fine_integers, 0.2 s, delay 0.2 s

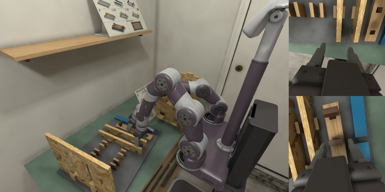R 569 69 878, 44 7 -89, 16 -99 0, 62. L 371 191 952, 10 0 -100, 1 -100 0, 62. Base. Camera -42 689 1678, 52 -68 -52, -79 -61 0
56948,6893,87780,-30154,-2421,-7168,6179,37059,19066,95192,-31359,-131,-1498,6179,0,0,0

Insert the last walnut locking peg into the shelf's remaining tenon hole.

57110,6924,87543,-30137,-2429,-7203,6179,37120,19070,95186,-31352,-130,-1496,6179,-24,-2,0
